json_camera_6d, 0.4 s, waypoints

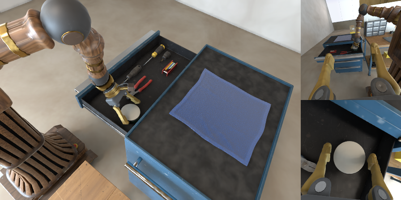R -83 49 763, 52 66 54, -38 75 -55, 100. L -526 -452 674, 81 54 -22, -55 57 -61, 100. Camera 707, 8 -56 -82
{"right": {"position": [-0.083, 0.049, 0.763], "rotation": [0.768, -0.080, -0.635, -0.377, 0.746, -0.549], "gripper": 0.100}, "left": {"position": [-0.526, -0.452, 0.674], "rotation": [0.208, -0.611, -0.764, -0.548, 0.574, -0.608], "gripper": 0.100}}

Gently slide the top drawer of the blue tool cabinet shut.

{"right": {"position": [-0.084, 0.002, 0.714], "rotation": [0.794, -0.143, -0.591, -0.277, 0.780, -0.561], "gripper": 0.060}, "left": {"position": [-0.526, -0.452, 0.674], "rotation": [0.208, -0.611, -0.764, -0.547, 0.575, -0.608], "gripper": 0.100}}
